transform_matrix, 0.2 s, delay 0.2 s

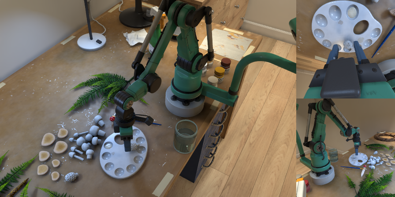R 294 -51 60, 1 0 -100, -78 -62 0, 40. Camera 702 283 774, -60 -38 -71, -53 85 0
matrix: 0.623 -0.782 0.005 0.294 -0.782 -0.623 0.000 -0.051 0.003 -0.004 -1.000 0.060; gripper: 0.040

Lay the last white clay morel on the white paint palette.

matrix: 0.797 -0.604 0.002 0.367 -0.604 -0.797 0.002 -0.091 0.000 -0.002 -1.000 0.066; gripper: 0.043
